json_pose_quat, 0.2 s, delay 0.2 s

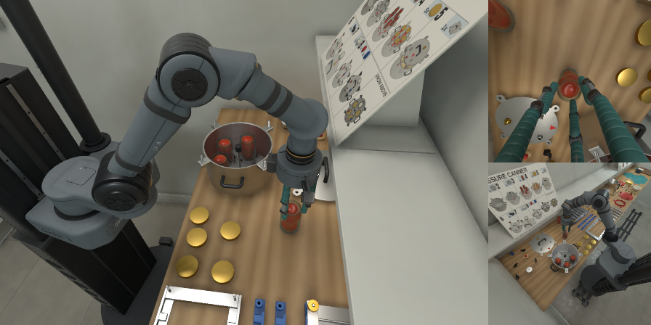R 552 186 98, 0 0 -100, -38 -93 0, 51. Base. Camera 597 -248 712, -27 65 -72, 94 34 -4
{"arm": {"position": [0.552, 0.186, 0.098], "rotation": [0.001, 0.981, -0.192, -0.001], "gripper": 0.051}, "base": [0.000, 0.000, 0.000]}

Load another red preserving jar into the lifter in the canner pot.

{"arm": {"position": [0.529, 0.187, 0.146], "rotation": [0.001, 0.973, -0.232, -0.002], "gripper": 0.040}}
